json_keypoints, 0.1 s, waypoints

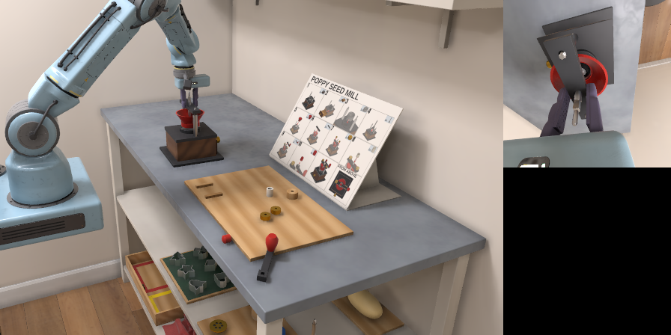R 523 235 177, 1 0 -100, -100 3 -1, 26. Camera 16 -1249 644, 41 82 -40, 90 -44 2
{"arm": {"points": [522.0, 235.2, 296.9, 546.0, 234.2, 177.2, 500.5, 235.4, 176.7]}}

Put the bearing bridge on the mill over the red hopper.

{"arm": {"points": [521.0, 235.0, 291.0, 533.1, 234.5, 171.2, 513.1, 235.0, 170.8]}}
